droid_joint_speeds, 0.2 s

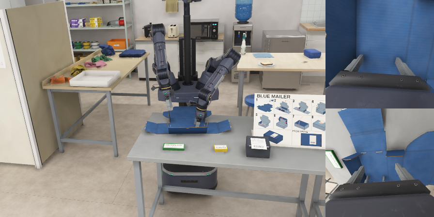R joints -34 35 -31 114 13 25 87, 453 -120 124, 20 17 -96, -98 4 -20, 91. L joints 6 62 22 86 -39 41 -54, 523 48 17, 0 -26 -97, -100 0 0, 95. Torso joints 538. Base. Camera 2330 0 912, -92 -8 -39, -7 100 -5

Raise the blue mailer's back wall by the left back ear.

[0.28, -0.02, 0.22, 0.57, 0.09, -0.64, -0.25, 0.01, 0.00, 0.00, 0.00, 0.00, 0.00, 0.00, 0.00, 0.14, 0.000, 0.000, 0.000, 0.00]
